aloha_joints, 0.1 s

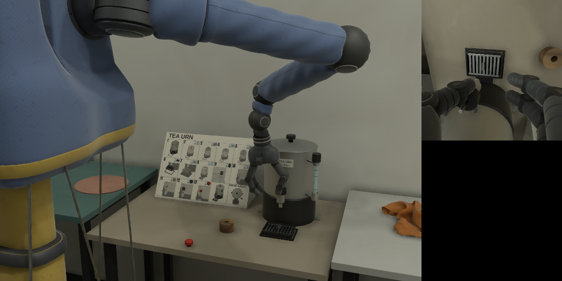R joints 76 46 -105 100 -67 -23 45, 724 -317 172, 12 -9 -99, -12 99 -11, 48, tips 0 -37 177, 15 33 178, -15 33 178. Torso joints 923. Base. Camera -774 -907 779, 85 47 -26, 48 -88 -1
[1.324, 0.805, -1.825, 1.749, -1.173, -0.400, 0.787, 0.31, 0.000, -0.037, 0.177, 0.015, 0.033, 0.178, -0.015, 0.033, 0.178, 0.923, 0.000, 0.000, 0.000]

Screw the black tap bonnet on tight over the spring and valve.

[1.322, 0.771, -1.817, 1.725, -1.181, -0.395, 0.796, 0.28, 0.000, -0.032, 0.176, 0.015, 0.033, 0.178, -0.015, 0.033, 0.178, 0.923, 0.000, 0.000, 0.000]
